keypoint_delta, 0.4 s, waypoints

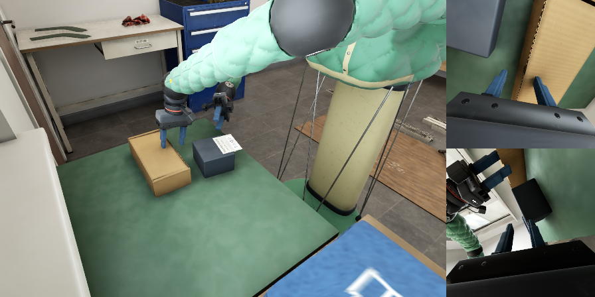R -15 533 847, -16 14 -98, 21 97 11, 30. L -169 552 747, -14 98 -10, -84 -17 -52, 56. Base. Camera 1374, 1 61 79, 100 -1 0

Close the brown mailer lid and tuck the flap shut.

R550508481495496501494497499 L514476494555513535462492476 B500500500
